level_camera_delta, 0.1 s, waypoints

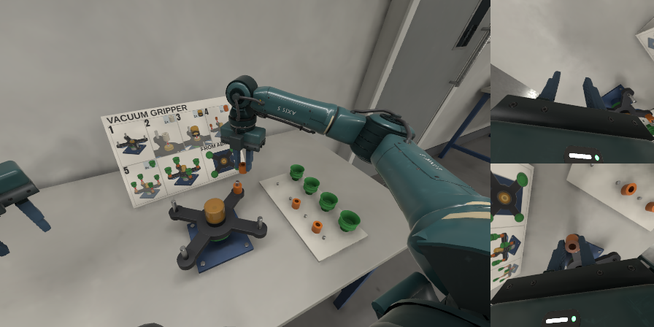R -6 341 445, 0 100 -1, 90 -1 -44, 25. L -383 297 189, 0 100 0, 58 0 81, 44. Base. Camera 500, 0 60 80, 100 0 0

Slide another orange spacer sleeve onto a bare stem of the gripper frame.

R454485472500500501490 L500500500500500500500 B500500500
